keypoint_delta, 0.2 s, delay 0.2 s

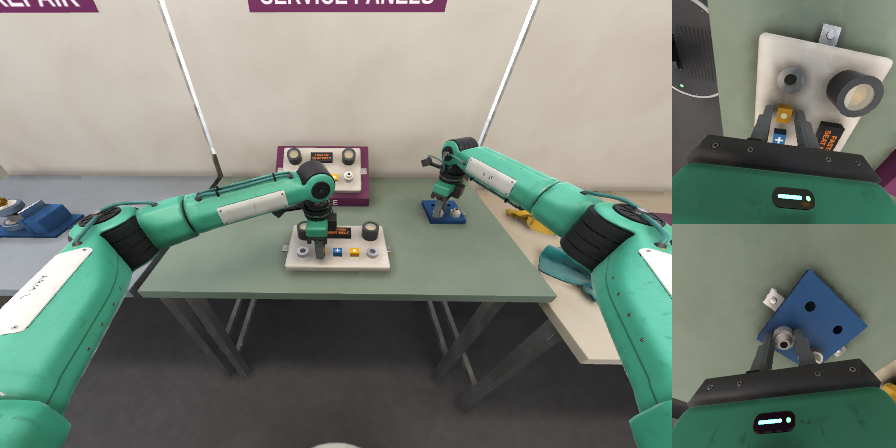R 342 484 636, 1 100 0, 68 0 73, 30. L -42 471 453, 1 100 0, 2 0 100, 33. Base. Head 0 40. Camera 514, 0 65 76, 100 0 0

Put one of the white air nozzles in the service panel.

R500488500520500521479500477 L500461497491499521464499490 B500500500 E499500
